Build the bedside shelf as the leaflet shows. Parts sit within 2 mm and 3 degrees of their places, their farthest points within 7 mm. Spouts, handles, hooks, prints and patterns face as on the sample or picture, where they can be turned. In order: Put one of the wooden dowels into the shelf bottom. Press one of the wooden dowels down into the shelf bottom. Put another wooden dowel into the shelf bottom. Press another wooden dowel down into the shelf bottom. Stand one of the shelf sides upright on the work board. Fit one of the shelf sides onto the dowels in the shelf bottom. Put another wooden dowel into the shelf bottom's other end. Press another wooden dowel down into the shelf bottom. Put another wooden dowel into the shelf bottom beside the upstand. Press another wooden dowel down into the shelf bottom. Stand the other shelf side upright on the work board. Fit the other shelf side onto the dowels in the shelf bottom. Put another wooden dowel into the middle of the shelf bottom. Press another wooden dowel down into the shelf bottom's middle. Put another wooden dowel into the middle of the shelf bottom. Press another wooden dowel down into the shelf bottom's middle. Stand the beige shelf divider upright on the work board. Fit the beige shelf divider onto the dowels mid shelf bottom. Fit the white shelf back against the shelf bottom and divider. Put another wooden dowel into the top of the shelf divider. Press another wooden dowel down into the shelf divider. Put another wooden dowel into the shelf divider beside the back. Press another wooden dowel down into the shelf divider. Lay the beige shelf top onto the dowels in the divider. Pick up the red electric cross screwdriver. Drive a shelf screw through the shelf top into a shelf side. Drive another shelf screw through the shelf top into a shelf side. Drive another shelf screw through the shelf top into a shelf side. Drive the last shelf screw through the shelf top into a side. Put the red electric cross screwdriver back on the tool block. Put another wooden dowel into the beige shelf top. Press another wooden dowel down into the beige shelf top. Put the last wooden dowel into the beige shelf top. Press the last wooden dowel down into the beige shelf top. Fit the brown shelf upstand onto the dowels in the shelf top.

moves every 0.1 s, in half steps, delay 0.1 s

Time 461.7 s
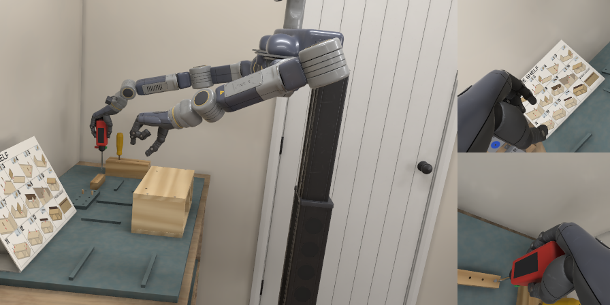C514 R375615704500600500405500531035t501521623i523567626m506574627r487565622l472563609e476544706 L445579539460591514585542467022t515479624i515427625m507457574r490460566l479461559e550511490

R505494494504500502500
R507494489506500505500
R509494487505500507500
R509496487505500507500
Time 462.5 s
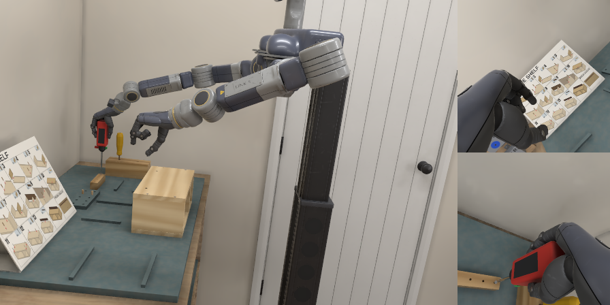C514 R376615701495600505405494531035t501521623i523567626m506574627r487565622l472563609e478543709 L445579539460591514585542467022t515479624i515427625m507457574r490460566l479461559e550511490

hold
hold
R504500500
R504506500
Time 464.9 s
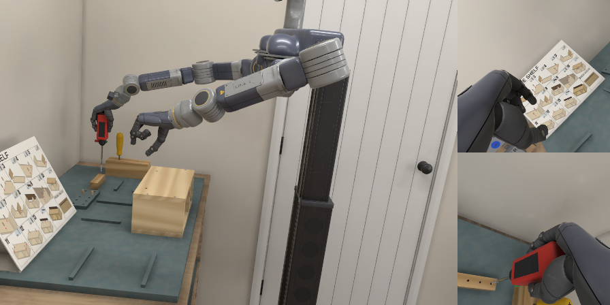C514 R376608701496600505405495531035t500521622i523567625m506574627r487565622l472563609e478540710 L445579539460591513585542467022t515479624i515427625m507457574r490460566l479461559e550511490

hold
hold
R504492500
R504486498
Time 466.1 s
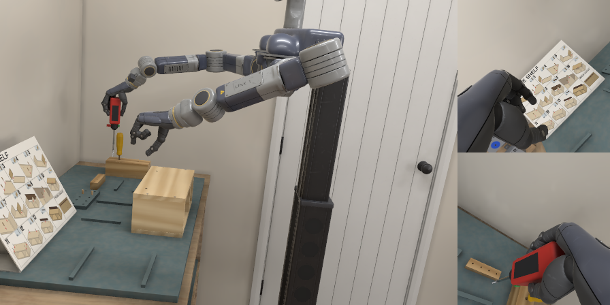C514 R392587693494600504401494508035t500521622i523567625m506574627r487565622l472563609e490527724 L445579539460591513585542467022t515479624i515427625m507457574r490460566l479461559e550511490

R579460456498468500500e549484533
R581474454498466500500e547492529
R585488454500464500500e546496525
R587494452500462500500e546500523
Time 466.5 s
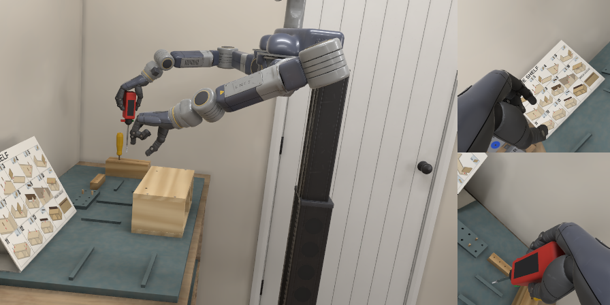C514 R409580683493600503402494483035t500521622i523567625m506574627r487565622l472563609e501523732 L445580539460591513585542467022t515479624i515427625m507457574r490460566l479461559e550511490

R587496452498462500500e546502521
R587496452498464500500e544506519
R587498452500464500500e539506514
R585498452500462500500e539506514
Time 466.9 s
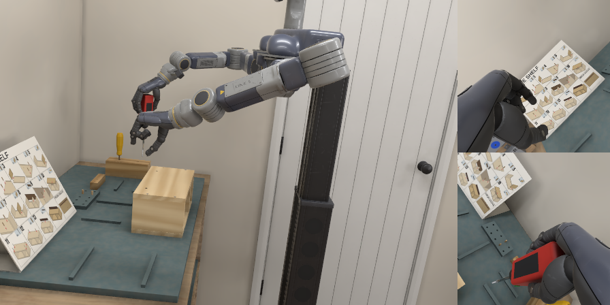C514 R427579673492600501410493457035t500521622i523567625m506574627r487565622l472563609e512523737 L445579539460591514585542467022t515479624i515427625m507457574r490460566l479461559e550511490

R583500454500464500500e533510509
R574502459500468500500e529508509
R560504468500476500500e521510506
R540506478498484500500e510508501
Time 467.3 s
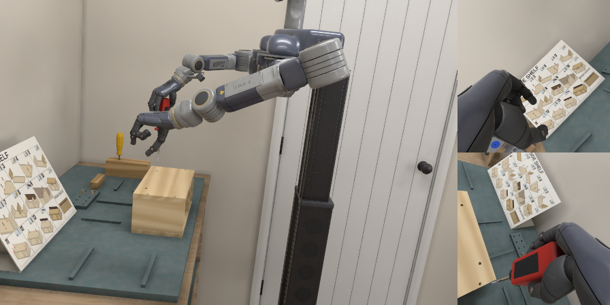C514 R444580664491600500424493436035t500521622i523567625m506574627r487565622l472563609e520525739 L445579539460591514585542467022t515479624i515427625m507457574r490460566l479461559e549511490

R523508488498490498500e504506500
R508506497
R504502500500500500500
hold
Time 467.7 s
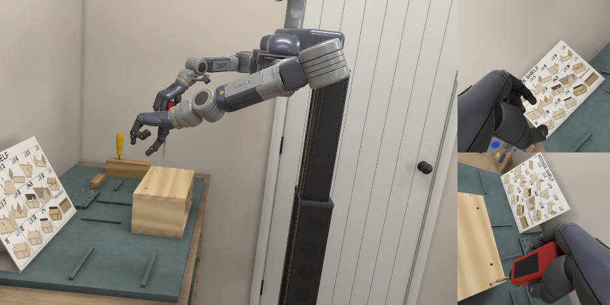C514 R448582662492600498428493431035t500521622i523567625m506574627r487565622l472563609e521526740 L445579539460591514585542467022t515479624i515427625m507457574r490460566l479461559e549511490

hold
hold
R502500500
R502504500502500498500
R502510498
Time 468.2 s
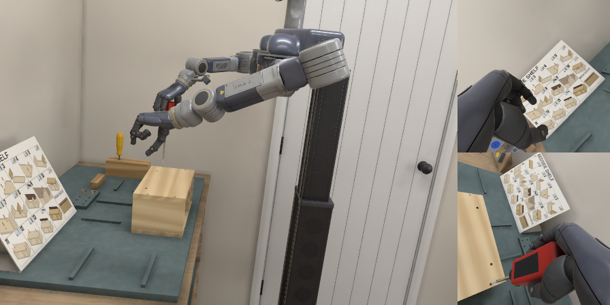C514 R448582662492600499427493432035t500521622i523567625m506574627r487565622l472563609e522526740 L445579539460591513585542467022t515479624i515427625m507457574r490460566l479461559e549511490

R502516500
R502520500
R502520500
R504518498
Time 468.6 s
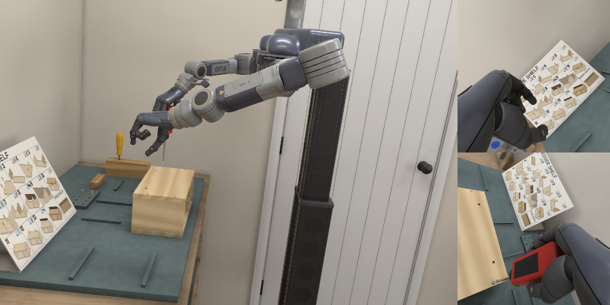C514 R448587662493600499427494432035t500521622i523567625m506574627r487565622l472563609e521528740 L445579539460591513585542467022t515479624i515427625m507457574r490460566l479461559e549511490

R502516500
R502512500
R504510500
hold
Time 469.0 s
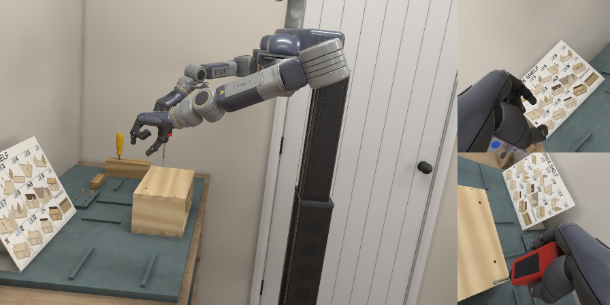C514 R448589662492600499427494432034t499521622i523567625m506574627r487565622l472563609e520531740 L445579539460591514585542467022t515479624i515427625m507457574r490460566l479461559e549511490

Ri499489497m499490497
hold
hold
hold
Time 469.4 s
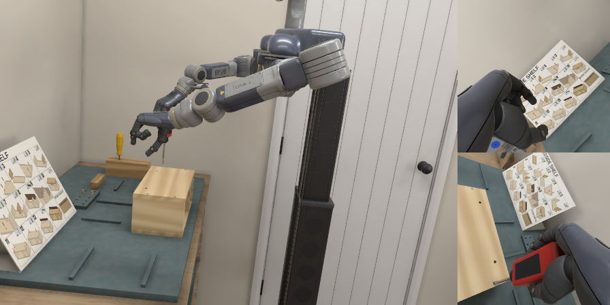C514 R448590661492600499428494431034t498521622i523566625m506574627r487566622l472563609e520531739 L445580539460591514585542467022t515479624i515427625m507457574r490460566l479461559e549511489

hold
R504510502t505533491i498483495m499485496r501498500
R504516502t510549479i497474489m499480493r501495499
R504520502t514552476i497472488m499479492r501494498
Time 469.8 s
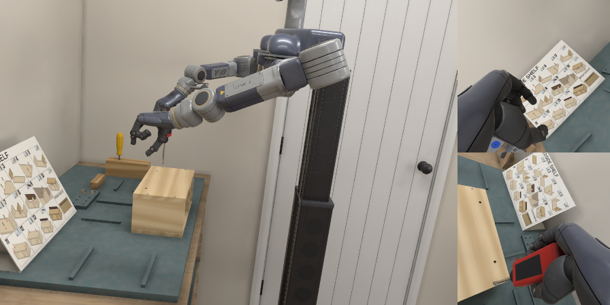C514 R448590661492600499428493431031t493522621i523564625m506574627r487567622l472563609e520531739 L445579539460591514585542467022t515479624i515427625m507457574r490460566l479461559e549511489

R504520504t519551478i497476489m499478492r501492498l500499500
R503520508t522549480
R503522512i500476489r502491498
R503524514t535550479m498479493r502491497
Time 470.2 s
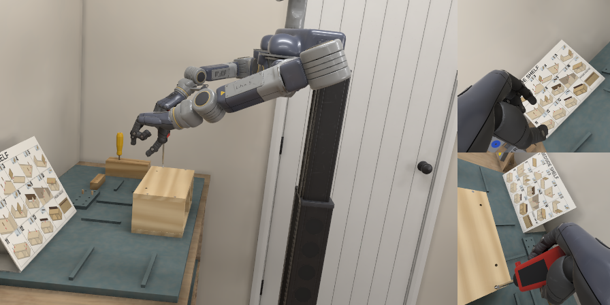C514 R448591660491600497428492431026t483525617i518560623m507572626r486568622l472562609e520533739 L445580538460591514585542467022t515479624i515427625m507457574r490460566l479461559e549511489

R503526514
Ri497479490
R505526511
R503528510
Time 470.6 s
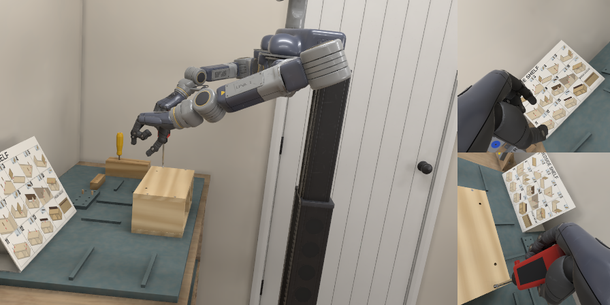C514 R448591660491600498428492431027t487525618i521561624m507573626r487568622l472562609e520533739 L446579539460591514585542467022t515479624i515427625m507457574r490460566l479461559e549511489

hold
hold
hold
hold
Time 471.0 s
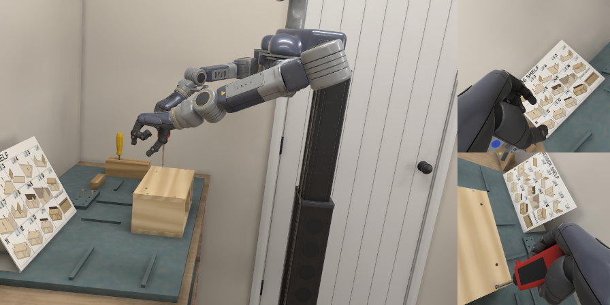C514 R448592660491600498428492431027t486525618i519562624m506573626r486568622l472562609e520533739 L446579538460591514585542467022t515479624i515427625m507457574r490460566l479461559e549511489

R501526514
R503526514
R503526514
R501526514
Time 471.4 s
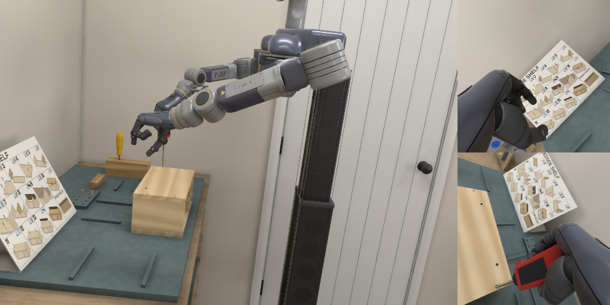C514 R448592660491600497428492431027t486525618i519562624m506573626r486568622l472562609e520533739 L446579538460591514585542467022t515479624i515427625m507457574r490460566l479461559e549511489

hold
R501526514
hold
R501526514
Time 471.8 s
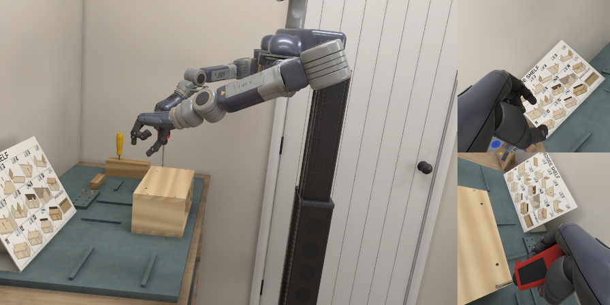C514 R448592660492600497428492431027t486525618i519562624m506573626r486568622l472562609e520534739 L446579538460591514585542467022t515479624i515427625m507457574r490460566l479461559e549511489

hold
R500526516
hold
R501526514
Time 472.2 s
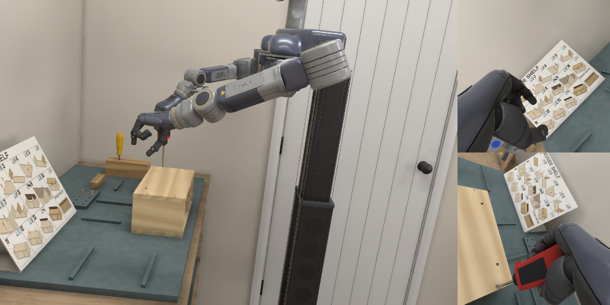C514 R448593660492600497428492431027t486525618i519562624m506573626r486568622l472562609e520534739 L446579538460591514585542467022t515479624i515427625m507457574r490460566l479461559e549511489

R501526514
hold
R500526516
R501526514
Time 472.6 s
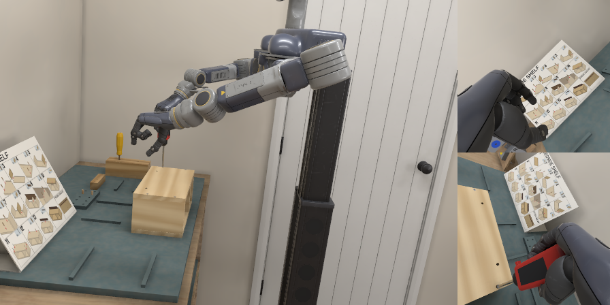C514 R448593660492600497428492431027t486525618i519562624m506573626r486568622l472562609e520534739 L446579538460591514585542467022t515479624i515427625m507457574r490460566l479461559e549511489

R501528514
hold
hold
hold
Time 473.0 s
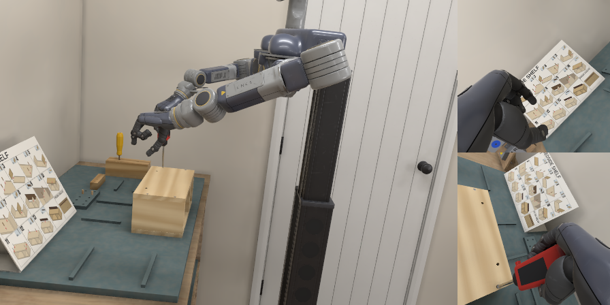C514 R448593660492600497428492431027t486525618i519562624m506573626r486568622l472562609e520534739 L446579538460591514585542467022t515479624i515427625m507457574r490460566l479461559e549511489

R500528516
hold
hold
R501528514
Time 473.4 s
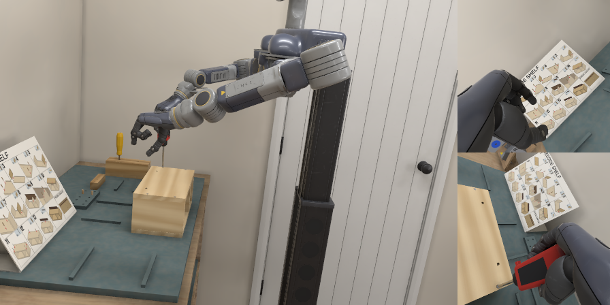C514 R448594660492600497429492430027t486525618i519562624m506573626r486568622l472562609e520535739 L446579538460591514585542467022t515479624i515427625m507457574r490460566l479461559e549511489

hold
R500528516
hold
R500528516
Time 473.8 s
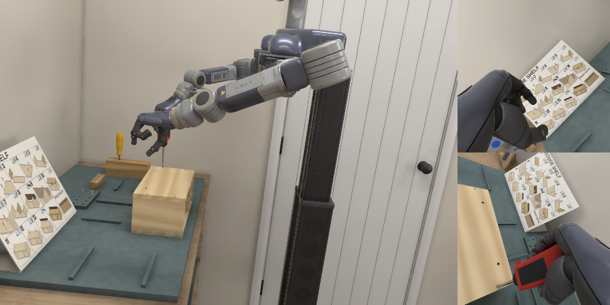C514 R448594660491600497429492430027t486525618i519562624m506573626r486568622l472562609e520535739 L446579538460591514585542467022t515479624i515427625m507457574r490460566l479461559e549511489

hold
R501528514
hold
R500528516
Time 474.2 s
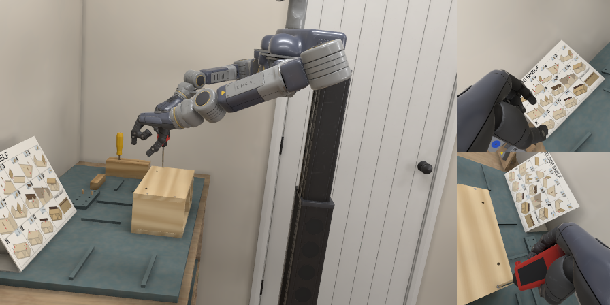C514 R448594660491600497429492430027t486525617i519562624m506573626r486568622l472562609e520535739 L446579538460591514585542467022t515479624i515427625m507457574r490460566l479461559e549511489

R500528516
hold
R500528516
hold
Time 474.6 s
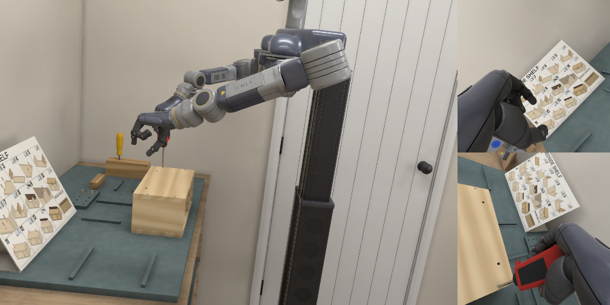C514 R448595660492600497429492430027t486525617i519562624m506573626r486568622l472562609e520535739 L446579538460591514585542467022t515479624i515427625m507457574r490460566l479461559e549511489

R500528516
hold
R500530516
hold
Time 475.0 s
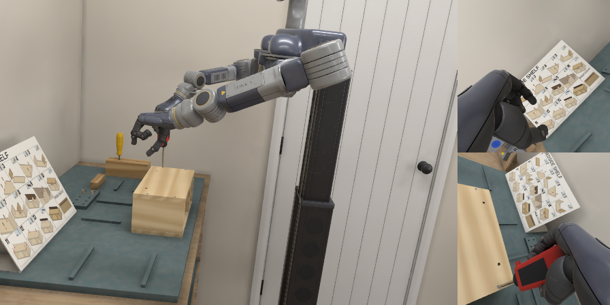C514 R448595659491600497429492430026t485525617i519561624m506573626r486568622l472562609e520535739 L446579538460591514585542467022t515479624i515427625m507457574r490460566l479461559e549511489

hold
Ri501476489m499477492r502492498
R498528518
hold
hold
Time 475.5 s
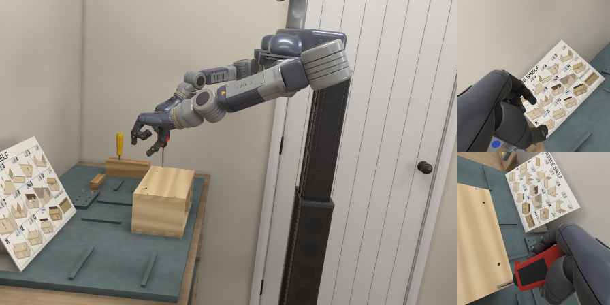C514 R448595660491600497429492430026t485526617i521560624m507573626r487568622l472562609e520535739 L446579538460591514585542467022t515479624i515427625m507457574r490460566l479461559e549511489

hold
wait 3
R502530516
hold
hold
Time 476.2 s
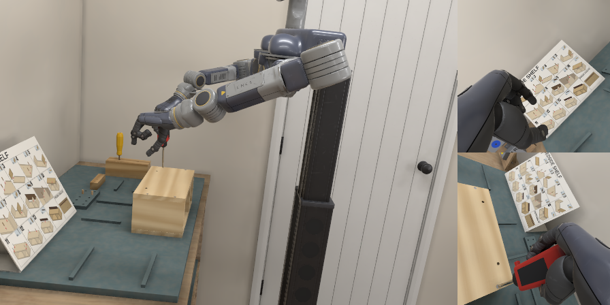C514 R447595660491600498429492430026t485526617i521560624m507573626r487568622l472562609e520535739 L446579538460591514585542467022t515479624i515427625m507457574r490460566l479461559e549511489

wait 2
R500524516t533547482i499478491m497478493r501493498
R501518514t532541488i499482493m497480494r501494498
R501506514t530535493i498486495m497482495r501495499
R503494512t529528497i497491497m497484496r501496499
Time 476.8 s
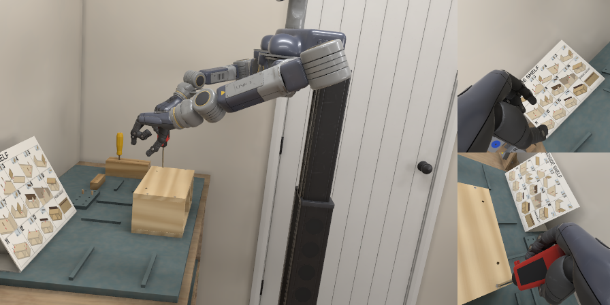C514 R447595660491600498429492430027t487525618i523560624m507573627r487568621l472562609e520535739 L445579538460591514585542467022t515479624i515427625m507457574r490460566l479461559e549511489

R503486510t526526497i498490497m498485496r501497499
R503478506t520525497i498489496m499486496r501498500
R504476500t509524495i498487496m500488496r500501500
R504482498t503523495i498486496r500502501
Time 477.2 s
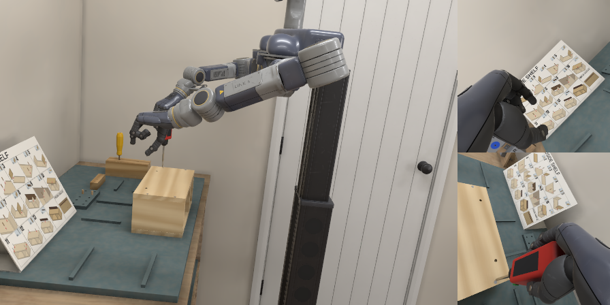C514 R447591662493600499428494431035t503521623i522568626m505574627r487565621l472562609e520533739 L445579539460591513585542467022t515479624i515427625m507457574r490460566l479461559e549511490

R504490498r500501500
Rt505521496i499484495
Rt507520497i499485496m500488497r501500500
Ri499486496m500489497
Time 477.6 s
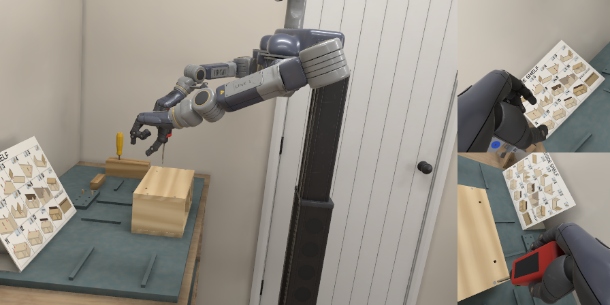C514 R447590662493600499427494431034t499521622i522567626m505574627r487566622l472562609e520532739 L445579539460591514585542467022t515479624i515427625m507457574r490460566l479461559e549511490

R502498500
Ri498487496
Rt507520497
R502498500
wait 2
R500498504500504500500
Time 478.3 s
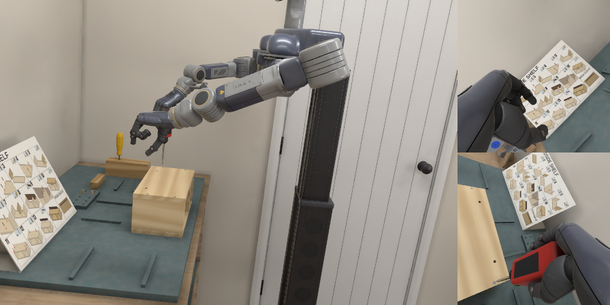C514 R447590662493600499427494432035t500521623i523567626m505574628r488566622l472562609e520532739 L445579539460591513585542467022t515479624i515427625m507457574r490460566l479461559e549511490

R497498508500508500500
R494498516500516500500
R491498525500524500500
R489498531500530500500e508496503
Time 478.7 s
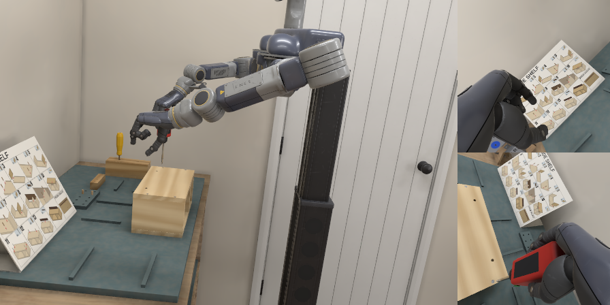C514 R446590663493600500423494436035t500521623i523567626m505574628r488566622l472562609e521532739 L445579539460591513585542467022t515479624i515427625m507457574r490460566l479461559e549511490

R484498535500536500500
R484498537502538500500
R482496536500536500500
R482496536500536500500
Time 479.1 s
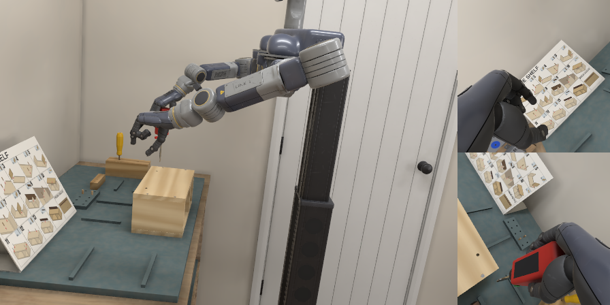C514 R442590671494600502409495458035t500521623i523567626m505574628r488566622l472562609e522533740 L445579539460591513585542467022t515479624i515427625m507457574r490460566l479461559e549511490

R484496537500538500500
R484496537500536500500
R484498537502536500500e490506499
R482498536502538500500e482504496
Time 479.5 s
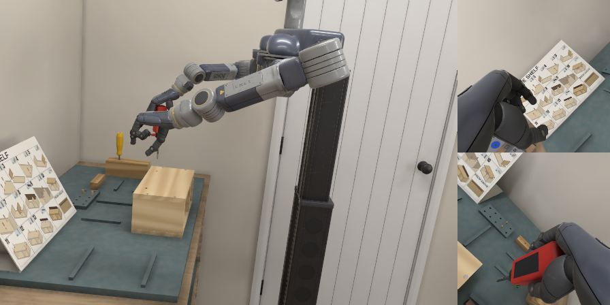C514 R438590679495600502401495485035t500521623i523567626m505574628r488566622l472562609e522536739 L445579539460591513585542467022t515479624i515427625m507457574r490460566l479461559e549511490

R482498536500538500500e481506494
R482496536500536500500e481506494
R484496537500536500500e481504494
R484498537500536500500e477504492
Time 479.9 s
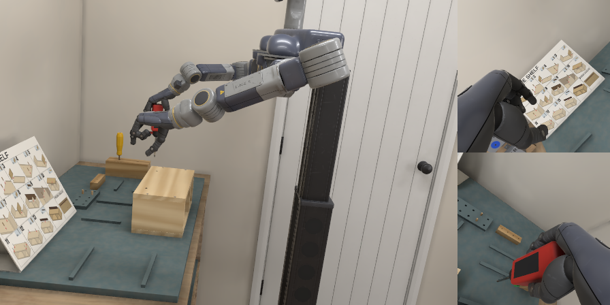C514 R434590687496600504401495513035t500521623i523567626m505574628r488566622l472562609e518538738 L445579539460591513585542467022t515479624i515427625m507457574r490460566l479461559e549511490

R484498537500536500500e477504492
R484496537500536500500e475500491
R484496535502536498500
R482498536502538498500
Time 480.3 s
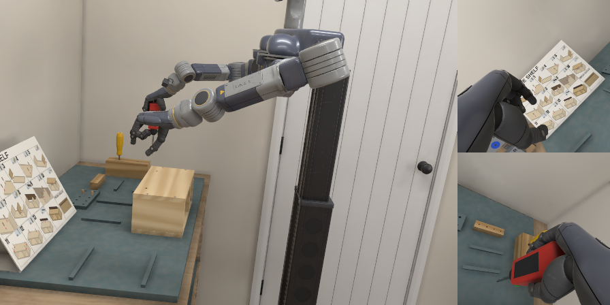C514 R430590695497600504408496539035t500521623i523567626m505574628r488566622l472562609e514538737 L445579539460591513585542467022t515479624i515427625m507457574r490460566l479461559e549511490

R482498536500538500500
R484496537500536500500
R484496537500536500500
R484496537500536500500e467496485
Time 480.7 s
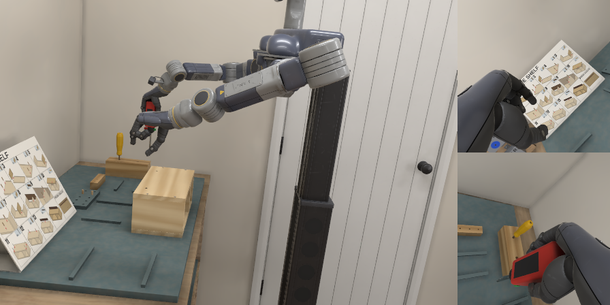C514 R425590703500600505423496564035t500521623i523567626m505574628r488566622l472562609e508539734 L445579539460591513585542467022t515479624i515427625m507457574r490460566l479461559e549511490

R484498537500536500500e467494485
R484500537502536500500e468498483
R484504537502536500500e466500480
R482512536500536500500
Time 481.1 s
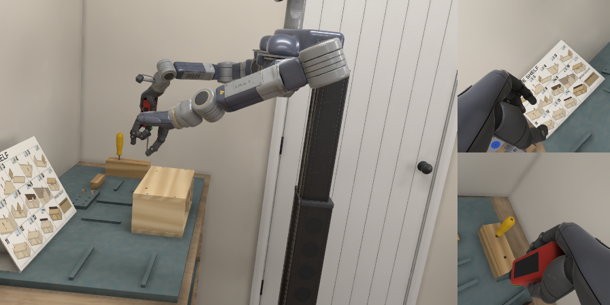C514 R421590711501600505443497582035t500521623i523567626m505574628r488566622l472562609e502539731 L445579539460591513585542467022t515479624i515427625m507457574r490460566l479461559e550511490

R482516536500536500500
R484520537500538498500
R484522537500538500500
R484524537500536500500
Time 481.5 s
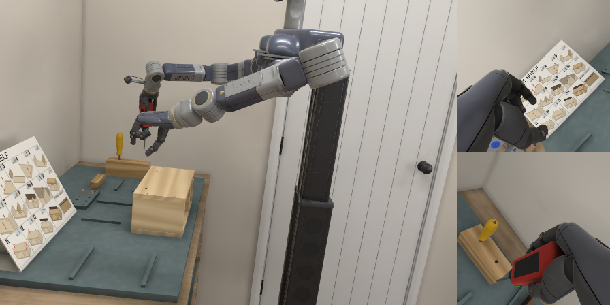C514 R417594720503600504469497595035t500521623i523567626m505574628r488566622l472562609e495541726 L445579539460591513585542467022t515479624i515427625m507457574r490460566l479461559e550511490

R484522537502536500500
R484522537502536500500e459502464
R484522537500536500500e456500459
R484522535500534500500e456502455
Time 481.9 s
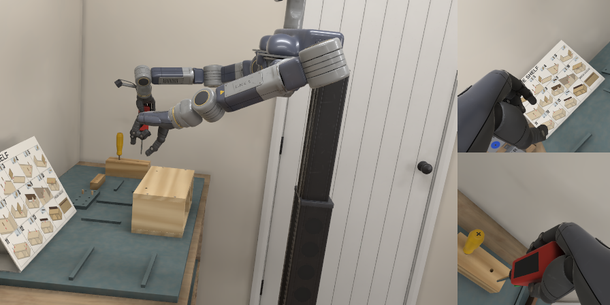C514 R413600728504600503496497600035t500521623i523567626m505574628r488566622l472562609e488543720 L445579539460591513585542467022t515479624i515427625m507457574r490460566l479461559e550511490

R487524531500532500500e459502452
R489522525500524500500
R494516518500516500500
R501512510502510500500
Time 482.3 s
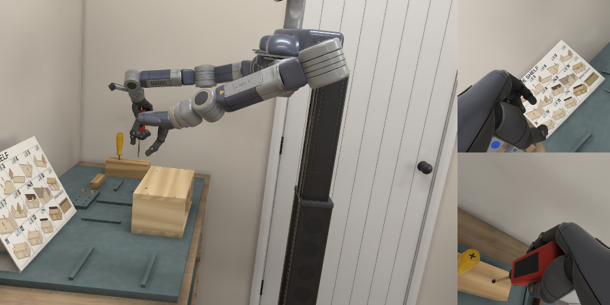C514 R409606734506600501519498598035t500521623i523567626m505574628r488566622l472562609e479544710 L445579539460591513585542467022t515479624i515427625m507457574r490460566l479461559e550511490

R504506504
hold
hold
hold
